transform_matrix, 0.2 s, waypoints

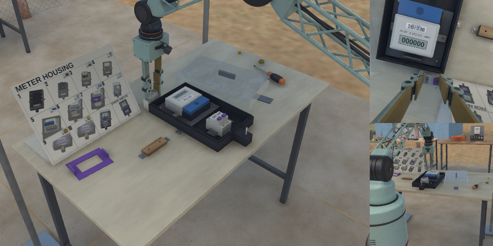R 1064 68 86, 1 2 -100, -9 100 2, 44. Camera 82 963 966, 52 -58 -62, -74 -67 0
matrix: -0.996 -0.093 0.015 1.064 -0.093 0.996 0.018 0.068 -0.017 0.016 -1.000 0.086; gripper: 0.044

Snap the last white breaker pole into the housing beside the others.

matrix: -0.994 -0.110 0.015 1.060 -0.110 0.994 0.018 0.067 -0.017 0.016 -1.000 0.126; gripper: 0.034
